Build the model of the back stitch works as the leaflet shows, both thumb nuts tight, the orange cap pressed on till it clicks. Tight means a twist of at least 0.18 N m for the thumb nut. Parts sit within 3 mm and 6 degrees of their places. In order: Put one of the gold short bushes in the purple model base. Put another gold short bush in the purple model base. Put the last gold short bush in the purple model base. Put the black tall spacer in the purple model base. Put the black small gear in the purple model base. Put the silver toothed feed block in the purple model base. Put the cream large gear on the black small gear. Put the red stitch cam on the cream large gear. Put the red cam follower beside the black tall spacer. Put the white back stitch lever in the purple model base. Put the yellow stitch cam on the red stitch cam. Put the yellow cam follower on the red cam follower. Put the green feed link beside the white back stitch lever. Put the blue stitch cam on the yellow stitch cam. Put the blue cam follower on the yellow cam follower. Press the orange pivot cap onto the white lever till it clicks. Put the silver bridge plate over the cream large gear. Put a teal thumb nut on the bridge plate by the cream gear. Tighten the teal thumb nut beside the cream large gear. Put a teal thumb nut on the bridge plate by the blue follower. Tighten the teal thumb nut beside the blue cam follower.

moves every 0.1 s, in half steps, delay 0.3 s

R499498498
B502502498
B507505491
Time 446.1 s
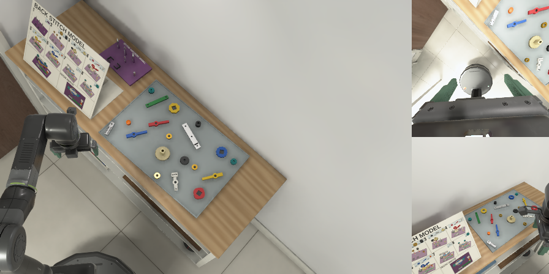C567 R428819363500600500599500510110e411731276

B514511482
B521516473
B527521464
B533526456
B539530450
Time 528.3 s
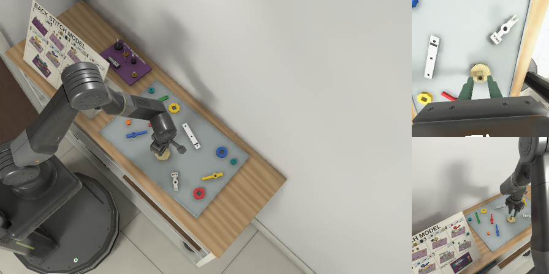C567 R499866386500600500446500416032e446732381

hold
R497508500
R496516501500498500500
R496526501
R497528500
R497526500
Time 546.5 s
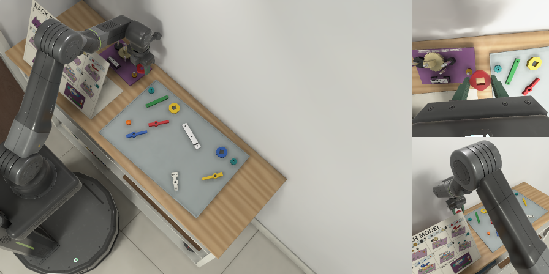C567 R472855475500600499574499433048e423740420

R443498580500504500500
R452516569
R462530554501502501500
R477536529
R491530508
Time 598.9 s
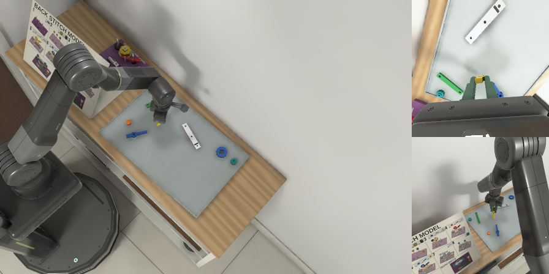C567 R496862418500600500483500401020e439733396

R490510501
R506508497
R520508495
R526512495
R523516495
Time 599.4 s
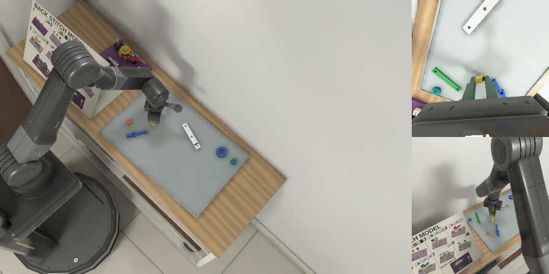C567 R491865419500600500484500401020e438734398

R520516495
R520518495
R519522497
R516522496
R511522498
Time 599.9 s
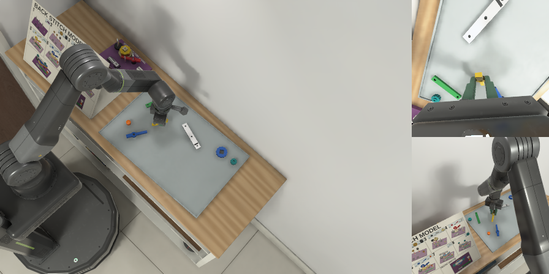C567 R497868418500600500484500401020e443737398

R510524499
R507524499
R504524499
R501516499
R499508499501500499514
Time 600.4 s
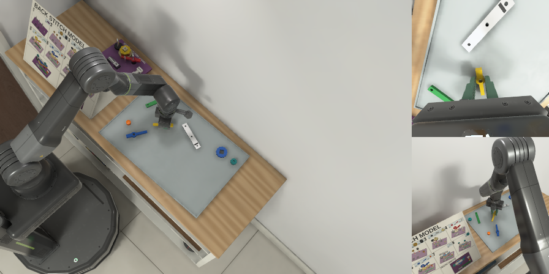C567 R502875418500600500484500401020e448743399

hold
hold
hold
hold
hold
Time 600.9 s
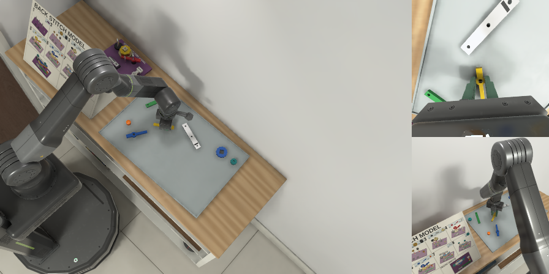C567 R503878418500600501484501401020e450745400

hold
hold
R504496499497500494500
R510494499496498487500
R513496499498496483500
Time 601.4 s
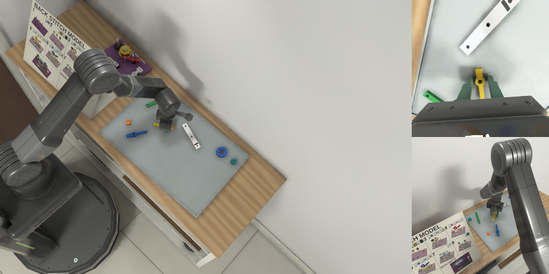C567 R503878417500600501484501401034e450745400

R516498496498498480494
R516502496497498481500
R511504498499498484500
R506504500499498490500
hold
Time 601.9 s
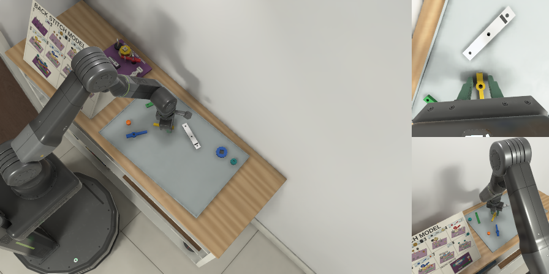C567 R506878417513599498485500401034e448744401

hold
hold
R499498499500500500472
hold
hold
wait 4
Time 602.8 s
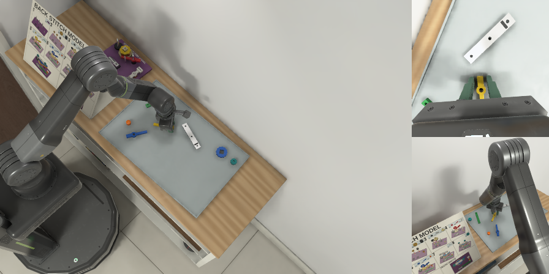C567 R508879417519598497487500401028e448744402

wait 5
R499500499
hold
hold
R497488500
R494472505
R483458529
R471454554
R458460573
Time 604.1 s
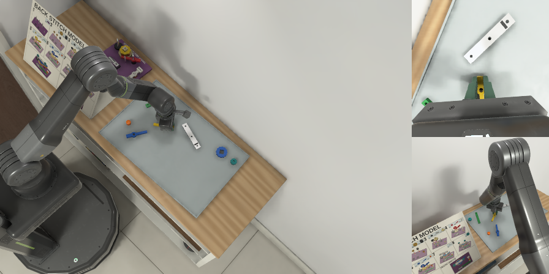C567 R508878417519598497486500401013e448744402

R454468583500502500500
R451474588
R451476591
R451476591
R451476591
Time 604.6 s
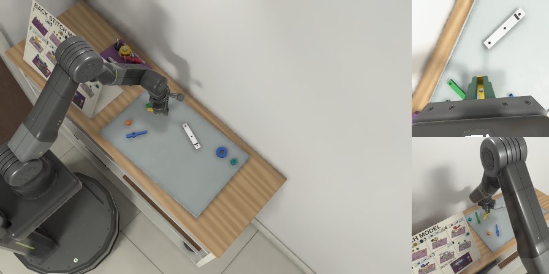C567 R500868432519598497486500401013e437739406

R451476591501502501500
R451476591
R449478590
R451478588
R452478590
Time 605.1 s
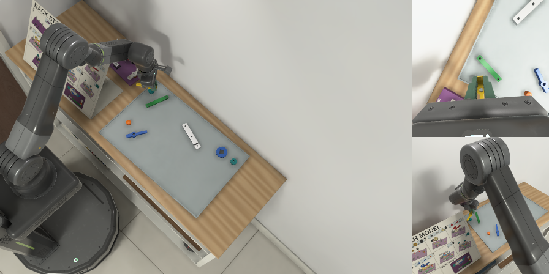C567 R487862457519598497485500401013e426739416

R454478589
R455486582
R461496570500502500500
R475510544
R488516519
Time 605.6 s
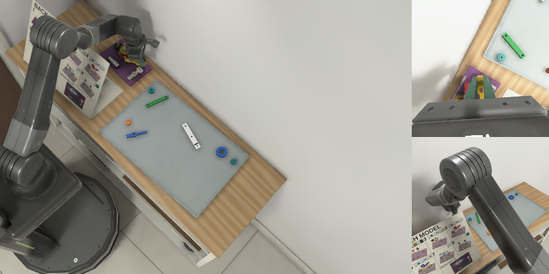C567 R474856483519598497485500401013e417743426

R497512503
R499502499503500500500
R500498497
hold
hold
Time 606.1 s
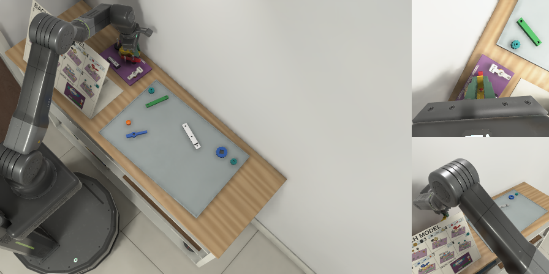C567 R468858494519598496484499401013e414749432

hold
hold
R502498496
hold
hold
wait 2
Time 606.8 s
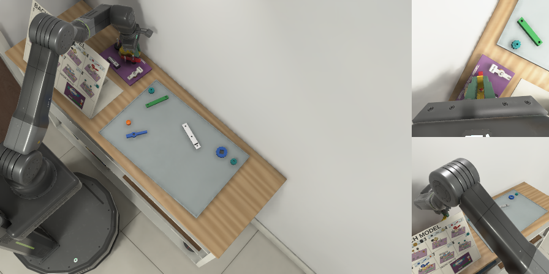C567 R468858493519598497484500401013e414748432

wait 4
R499502499
R500506500
R501512499500498500500
R500516497
R499520496
R499520499
R500520497
